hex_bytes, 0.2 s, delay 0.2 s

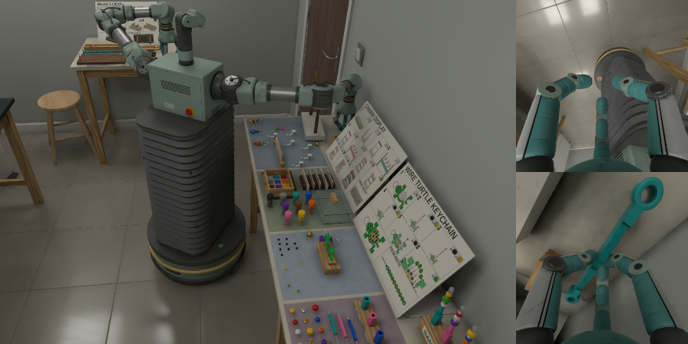R 449 1024 1719, 1 100 0, 97 -1 26, 4, tips 0 -16 146, 4 5 145, -7 5 144. L -440 831 2061, 0 100 0, 91 0 41, 32, tips 0 24 146, 21 -12 147, -21 -12 147. Base. Camera 1867, 2 61 80, 100 -3 0

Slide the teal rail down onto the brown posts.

86875A62A800802874FFF800800800800800800800800800800800800800800800C5A800800800800800800800800800800800800
